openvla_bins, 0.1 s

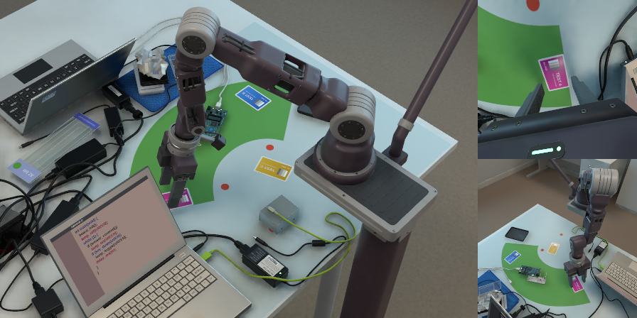R -160 74 1831, -24 70 67, 31 71 -63, 60. Camera 1458, 3 -66 -75

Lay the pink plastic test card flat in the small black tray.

128 128 128 128 128 128 138
